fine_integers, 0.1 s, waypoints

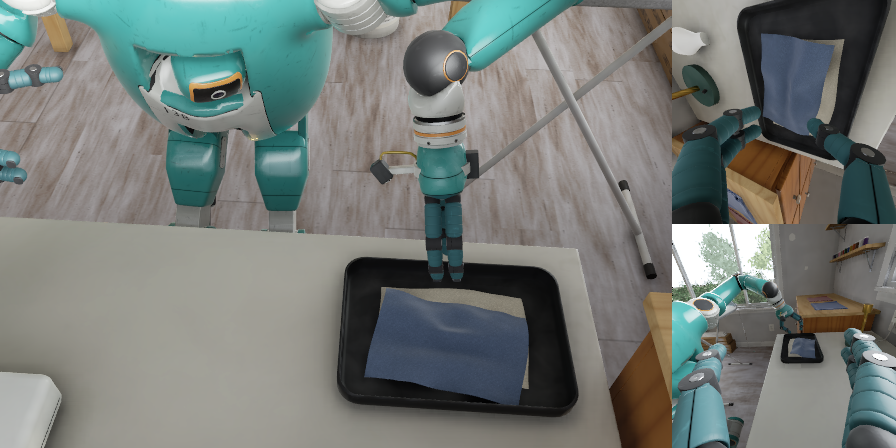R 447 -88 315, -7 99 -7, 100 7 -2, 126, tips 0 -75 146, 12 74 147, -12 74 147. L 459 378 135, 44 15 -89, -90 12 -42, 51, tips 0 35 145, 12 -34 147, -12 -33 147. Camera 960 273 763, -65 -4 -76, -7 100 0
44666,-8826,31511,-12145,-12801,-11059,12610,0,-7488,14559,1151,7361,14675,-1152,7362,14675,45872,37823,13453,-18195,19789,-2639,5098,0,3458,14549,1151,-3353,14668,-1152,-3348,14671

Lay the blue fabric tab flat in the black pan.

done
